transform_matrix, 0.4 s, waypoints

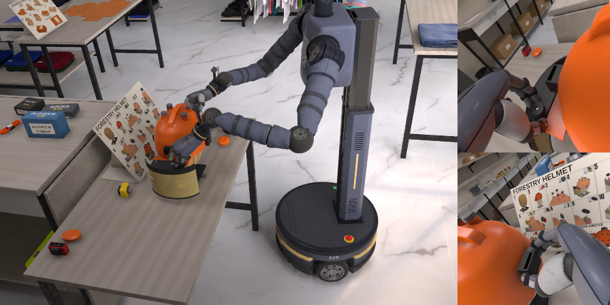R 610 109 225, 22 88 -42, 97 -24 0, 29, tips 15 24 124, 23 68 125, 8 69 125, -10 43 56, -22 42 51. L 628 407 195, 22 -14 -97, -86 -49 -13, 27, tips 18 -26 124, 24 -69 125, 6 -67 124, -10 -40 62, -22 -40 56. Base. Camera 340 1726 1163, 6 -81 -58, -100 -2 -9
right matrix: 0.102 0.971 0.217 0.610 0.411 -0.240 0.880 0.109 0.906 0.000 -0.423 0.225; gripper: 0.029; thumb: 0.015 0.024 0.124; index: 0.023 0.068 0.125; middle: 0.008 0.069 0.125; ring: -0.010 0.043 0.056; little: -0.022 0.042 0.051
left matrix: 0.457 -0.862 0.220 0.628 -0.860 -0.491 -0.138 0.407 0.227 -0.126 -0.966 0.195; gripper: 0.027; thumb: 0.018 -0.026 0.124; index: 0.024 -0.069 0.125; middle: 0.006 -0.067 0.124; ring: -0.010 -0.040 0.062; little: -0.022 -0.040 0.056
base: 0.000 0.000 0.000

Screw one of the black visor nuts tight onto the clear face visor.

right matrix: 0.100 0.971 0.216 0.610 0.412 -0.238 0.880 0.108 0.906 0.001 -0.424 0.225; gripper: 0.014; thumb: 0.018 0.068 0.104; index: 0.021 0.045 0.117; middle: 0.006 0.047 0.115; ring: -0.011 0.043 0.056
left matrix: 0.835 -0.485 0.260 0.630 -0.505 -0.863 0.010 0.405 0.220 -0.140 -0.965 0.197; gripper: 0.019; thumb: 0.015 -0.027 0.124; index: 0.024 -0.062 0.126; middle: 0.006 -0.062 0.125; ring: -0.010 -0.040 0.065; little: -0.021 -0.040 0.060
